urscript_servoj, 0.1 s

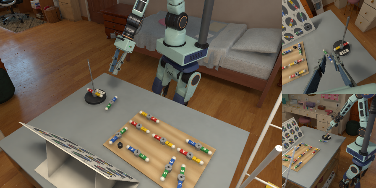R joints -10 11 -6 138 135 5 41, 501 47 1044, 57 8 -82, 16 -99 1, 26. Torso joints 433. Base. Camera 892 942 1641, -42 -66 -63, -84 55 -2
servoj([-0.1768, 0.1946, -0.1075, 2.4008, 2.3624, 0.0846, 0.7157])
rq_move(208)
set_torso([0.433])
set_base([0.000, 0.000, 0.0000])

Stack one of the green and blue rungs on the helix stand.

servoj([-0.0966, 0.3396, -0.1231, 2.4082, 2.2472, 0.2806, 0.6079])
set_base([0.000, 0.000, -0.0001])
